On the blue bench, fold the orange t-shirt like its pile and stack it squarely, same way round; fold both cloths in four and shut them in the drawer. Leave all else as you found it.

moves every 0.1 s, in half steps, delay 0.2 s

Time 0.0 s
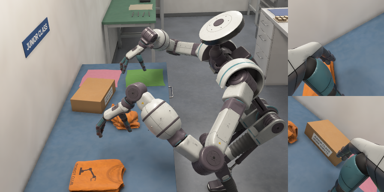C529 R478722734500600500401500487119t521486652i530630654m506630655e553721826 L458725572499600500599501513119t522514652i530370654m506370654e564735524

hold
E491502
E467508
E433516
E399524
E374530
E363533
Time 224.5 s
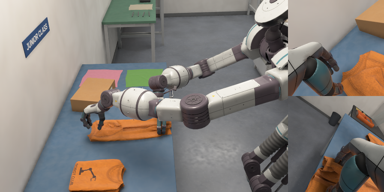C529 R519759623500600498494498400074t521511653i530606655m506605654e594722729 L427738604491600503593509464037t522471653i530414654m506414655e548671527

Rt500499500
R500506500t500498500i500501500m500502501
R502506496t500494500i500505500m500506501
R506508494t500489500i500510500m500511500
R510508492t500484500i500514500m501516500
R510506492t501482499i500516499m501518499 L500500500
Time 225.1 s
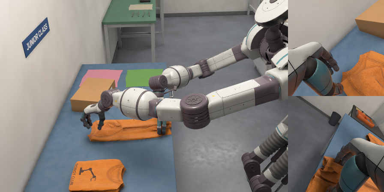C529 R519759623500600498494498400082t521507653i530610655m506609655e594722729 L427738604491600503593509464037t522471653i530414654m506414655e548671527

R510506490t501481498i500516498m501519499
R510506490t502486497i500509499m500516499
R510504490t502491498i500500501m500510499
R510502492t501501501i500495502m500500501
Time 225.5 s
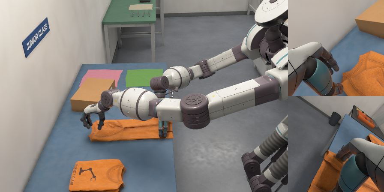C529 R521760621500600498494498400119t520487652i530628653m506629654e594722729 L427738604491600503593509464037t522471653i530414654m506414655e548671527

R510502492t501513504i500491502m500493501
R510502492t500523505i500489502m500489501
R510502490t501530505i499485502m500488501
R510504490t501528504i499487502m500491501
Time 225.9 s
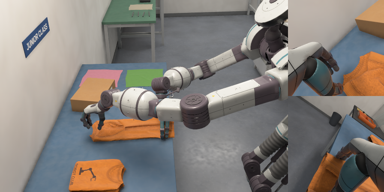C529 R523760619500600499494499400113t521490653i530620656m506628654e594723728 L427738604491600503593509464037t522471653i530414654m506414655e548671527

R508506490t502517501i500493500
R508508490t502505500i500501499m499499500
R510508492t502497499i500506499m499502500
R510508496t502495499i500506499m500501500
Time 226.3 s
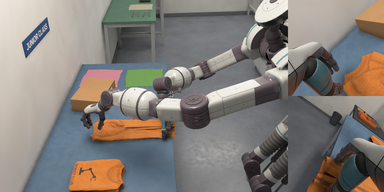C529 R525759617500600500494500400083t520510656i529608657m506619655e594723727 L427738604491600503593509464037t522471653i530414654m506414655e548671527

R508508500t502494499i500504499m500501500
Rt502494499i500503499m500501499
hold
Rt502496499
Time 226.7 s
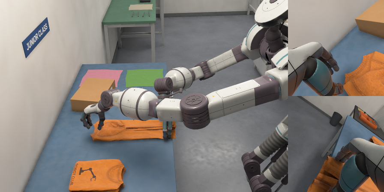C529 R526759616500600499495499400093t519504654i529615656m506621655e595724727 L427738604491600503593509464037t522471653i530414654m506414655e548671527

hold
Rt502498500
Rm500499500
hold
R498500502500500500500
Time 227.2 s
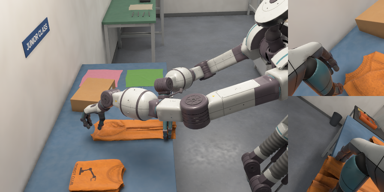C529 R527759616500600499494499400098t520500654i529616655m506621654e595724727 L427738604491600503593509464037t522471653i530414654m506414655e548671527

R498492502502500500500
R498482502504500500500
R498474502506500500500
R496478508508500500500t500495499i501504499
R492486518508500500500t500492499i501508499m500503500
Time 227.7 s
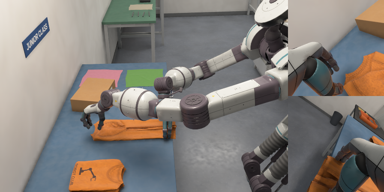C529 R526758617500600501494501400099t521500654i529616655m506621654e594723727 L427738604491600503593509464037t522471653i530414654m506414655e548671527

R492494526506500498500
R492498528504500498500i500504500m500503500
R494502526504500500500
R496508520
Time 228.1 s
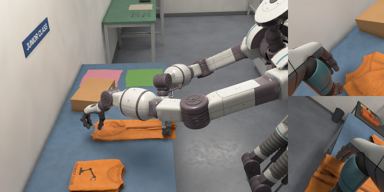C529 R525754620500600506494506400110t521493653i530624654m506623654e591720728 L427738604491600503593509464037t522471653i530414654m506414655e548671527

R498514512502500500500
R498520504
R498518500
R500514500e500498504
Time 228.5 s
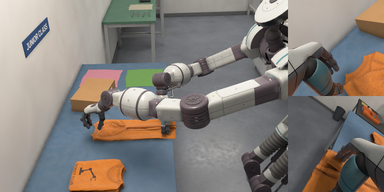C529 R524756625500600508495508400112t521491653i530624655m506624654e593719730 L427738604491600503593509464037t522471653i530414654m506414655e548671527

hold
R500506502
hold
hold
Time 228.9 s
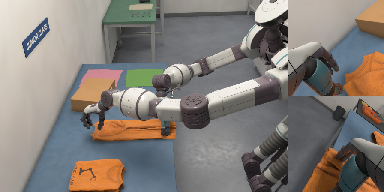C529 R524758625500600508495508400112t521492653i530624655m506624654e593719731 L427738604491600503593509464037t522471653i530414654m506414655e548671527

R500506498m500501501
R502506496
R504506494
R504506492
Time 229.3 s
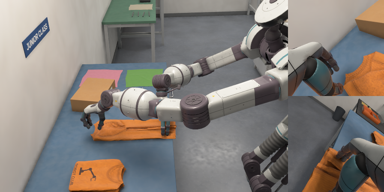C529 R524758624500600507494507400112t521492653i530624655m506623654e593719731 L427738604491600503593509464037t522471653i530414654m506414655e548671527

R504506490m500502500
R506506488
R506506488m500503500
R506506488
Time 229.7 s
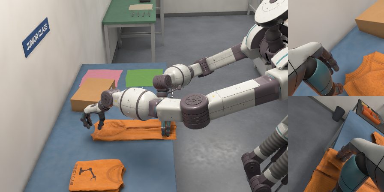C529 R525758623500600507494507400112t521492653i530624655m506623655e593720730 L427738604491600503593509464037t522471653i530414654m506414655e548671527

R506506490
R506506490
Ri500500499
R502506494m501503500
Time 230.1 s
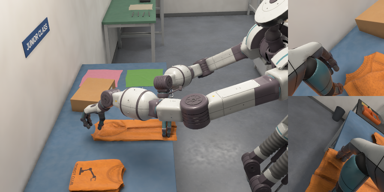C529 R526758620500600507494507400112t521492653i530624655m505624654e592720729 L427738604491600503593509464037t522471653i530414654m506414655e548671527

R502506496m501503501
hold
hold
Ri500500501
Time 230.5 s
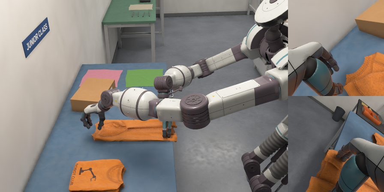C529 R526758620500600507494507400112t521492653i530624654m506624654e592720728 L427738604491600503593509464037t522471653i530414654m506414655e548671527

R502500500t500505501i500494501m500499500 L498502500t500501500i500499500m500499500
R502482500502502498500t500508501i500490501m500495500 L496504500500498498500
R500460502498506500500t500511500i500488500m500491499 L494506500500496496500
R494438506494512502500t500511500i500489500m500489500 L494506500500494498500
R486434512494520502500t500510500i500489500m500489500 L494506500498494498500
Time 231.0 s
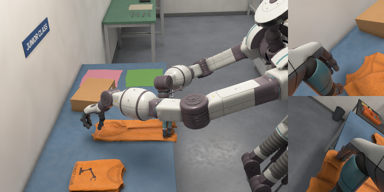C529 R526757620501600507494507400105t521495653i530619655m506623655e592720728 L426739604492600503593509464038t522471653i530413654m506413655e548671528

R472442518494528500500t500510500i500489500m500489500
R456454528494532502500t500510500i500489500m500489500 L498504502
R440462536494532502500t500510500i500489500m500489500 L498504500500498500500
R432466540494530502500t500509500i500489500m500489500 L498504502
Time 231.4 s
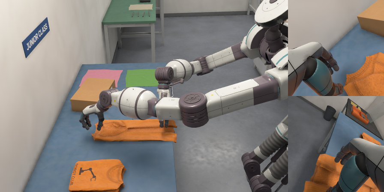C529 R522743623500600503477502403075t521510654i530603655m506608654e592716733 L425740604494600502594507467038t521471653i530413654m506413655e548671531

R424470544494530504500t500509500i500489500m500489500
R420476544496528504500t500509500i500495500m500489500 L498502502500498498500
R418478542496526504500t500509500i500496500m500495500
R418482538496526504500t500503500m500495500
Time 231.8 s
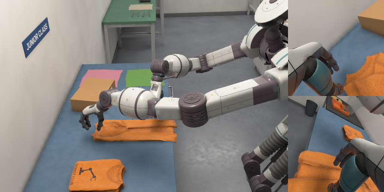C529 R507736631498600498456498410050t521521653i530589655m506594655e591713734 L425740605494600502595507468038t521471653i530413654m506413655e547672532

R416486536496528504500t500503500 L498502498
R414488532496530504500t501503499i500497499 L498502500500498500500
R414492528494530504500t500501500i500500499
R412496522496532504500t500501500i500501500 L500504500498498498500
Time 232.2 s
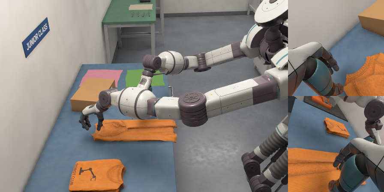C529 R489732640497600496439495421040t521527654i530587655m506588655e588712732 L425740605494600502595506469038t521471653i530413654m506413655e547672533

R410502516500532502500 L498504500
R408506508502532500500e460486460 L498504502500498500500
R406512506502532500500 L498504500500498500500
R406516506502530500500 L500506502500498498500
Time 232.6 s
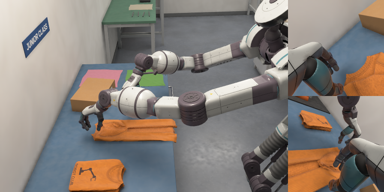C529 R471732645495600494422493437039t521529653i530588655m506587655e581710725 L424741605495600501595505471038t521471653i530413654m506413655e547672534

R410520504504528500500 L498504502
R410524502504528500500 L500506502500498500500
R410528498504528502500 L500506502
R414530494504528502500 L500506500500498500500
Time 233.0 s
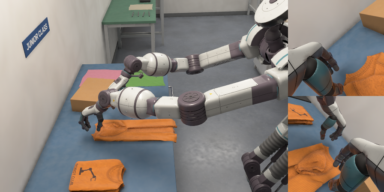C529 R451735646497600496411495455039t521529653i530588655m506587655e571707713 L424742605496600501596504472038t521471653i530413654m506413655e547672535

R424530492502524502500 L498504500
R438528492502520502500 L498504500500498498500
R454520494502514502500
R470514496502510502500
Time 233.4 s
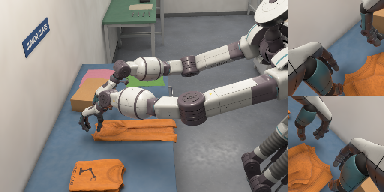C529 R434741646497600498404497472038t521529653i530588655m506587655e563703699 L424743605496600501596504473038t521471653i530413654m506413655e547673536

R486506498
hold
hold
hold
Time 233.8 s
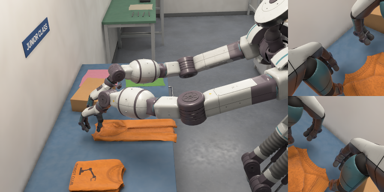C529 R429744645497600498402497478038t521529653i530588655m506587655e561702695 L424743605497600501596503474038t521471653i530413654m506413655e547673536

hold
R500508500502502498500 L500508498498498500500
R500516500502504496500 L500514498498496498500
R500524498500506496500 L500522498500492494500
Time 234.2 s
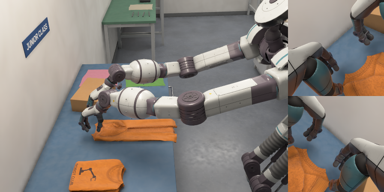C529 R429744645497600499402496478038t521529653i530588655m506587655e561702695 L424743605497600501596503474038t521471653i530413654m506413655e547673536

R500530500500510494500 L498528496500490494500
R500534500502512494500 L498532498498490494500
R498532500502510494500 L498530498498490494500
R500532498502508496500e496498488 L498530498498492496500e498504526
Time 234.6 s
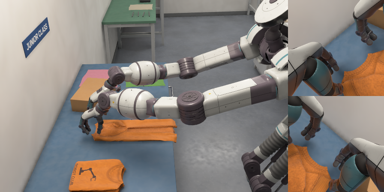C529 R429748645500600499401500483038t521529653i530588655m506587655e560702692 L424748605500600501598500479038t521471653i530413654m506413655e547674539

R500532500 L500530500498494498500
R500530500500502500500 L500528500
R500528502500502500500 L500526500500498500500
R500520500500502500500 L500520502
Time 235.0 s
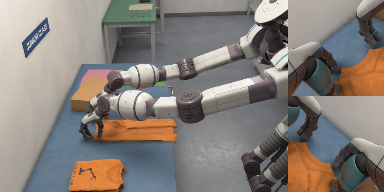C529 R429755645503600500401503489038t521529653i530588655m506587655e560702690 L424754604503600500599497484038t521471653i530413654m506413655e546676545

R500512498 L500512500
L500506500
hold
hold
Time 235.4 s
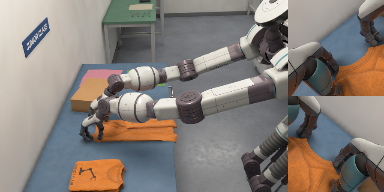C529 R429760645503600500401503490038t521529653i530588655m506587655e560704688 L424758604503600500599497485038t521471653i530413654m506413655e547678546

R498504500
hold
R498506500
R500508500
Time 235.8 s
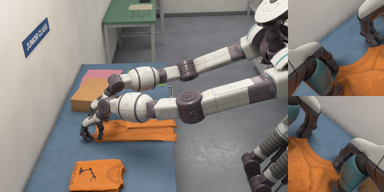C529 R429760645503600500401503490038t521529653i530588655m506587655e560704688 L424758604503600500599496485038t521471653i530413654m506413655e547678547

R500508500
hold
hold
R502508500t500503500i500497500m500496500 L502508500t500496500i500503500m500504500
R504508502t500505500i500495500m500495500 L504508498t500495500i500504500m500506500
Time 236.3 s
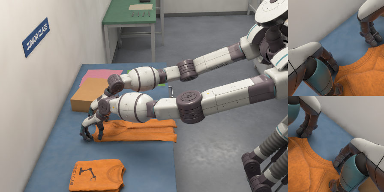C529 R429760645504600500401504490038t521529653i530588655m506587655e560704688 L424758604503600500599497485038t521471653i530413654m506413655e547678547

R506508502i500495500m500495500 L506508498t500495500i500504500
R504510502t501504500i500495500m500495500 L504508498t501495500i500504500m500506500
R504510502t500504500i500495500m500495500 L504508498i500504500m500506500
R506510502i500495500m500495500 L504508498t500496500i500504500m500506500
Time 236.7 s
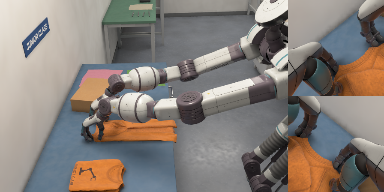C529 R430760645504600500401504490030t521533653i530583655m506583655e561705689 L425758604503600499599497485030t521467653i530416654m506418655e547678545

R506510502t500504500i500495500m500495500 L504508498t500496500i500505500m500506499
R506510502t501504500i500495500m500495500 L506508498t500496500i500505500m500506499
R504510502t501503500i500495500m500495500 L506508498t500496500i500505500m500506500
R504510502t501503501i500494500m500494500 L504508498t500496500i500505500
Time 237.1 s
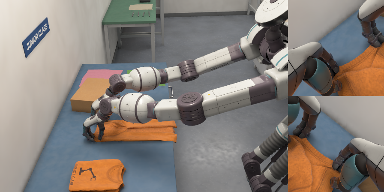C529 R431760645503600500401503490020t521537653i530578655m506577655e562706690 L426758604503600499599497485019t521462653i530421655m506425655e547678543

R506510502t500503501i500494500m500494500 L504508498t500497500i500505500m500505500
R506510502t500503501i500494500m500494500 L506510498t500497501i500506500m500506500
R506510502t500505500i500493500m500494500 L506510498t500497501i500506500
R506510502t500505500i500493500m500494500 L504510498t500496500i500506499m500506499
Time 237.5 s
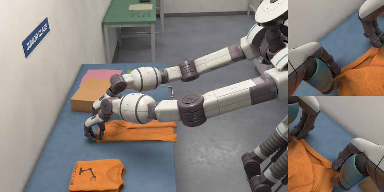C529 R433760645503600500401503490009t521542653i530572655m506570655e562706691 L428758604503600500599497485009t521457653i530426655m506431655e547678541

Rt500505500i500492499m500494500 L502510498t500495500i500507499m500506499
Rt501506500i500492498m500495499 Lt500494499i500507499
Rt501507498i500491497m500496498 Lt500499500
Rt502518494i499484494m501492496 Lt500494498i499506498
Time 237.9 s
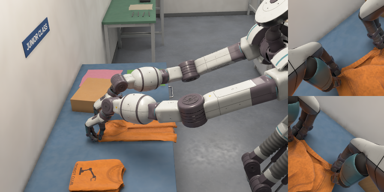C529 R434760645503600500401503490000t521545654i530568656m506565656e563707693 L428758604503600500599497485000t521454653i530431655m506436655e547678539

Rt503528489i498478491m501489494 Lt501483494i499512495m501506497
Rt503531488i498477490m501488494 Lt503474490i499517492m501509495
Rt503530488 Lt503472489i499519492m501510495
Ri497479491
hold
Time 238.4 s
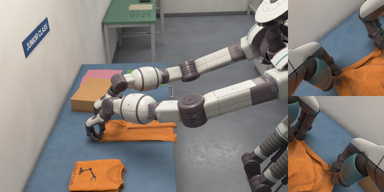C529 R434760645503600500401503490000t521546654i530565656m506563655e563707693 L429758604503600500599497485000t521452653i530433655m506440654e547678539

hold
R502498502500500502500 L502496498500500502500
R506482502500500504500 L506482498500500504500
R512460502500498508500 L514460496500502508500e504474452
R520442502498496512500 L522444498502504512500e508466438
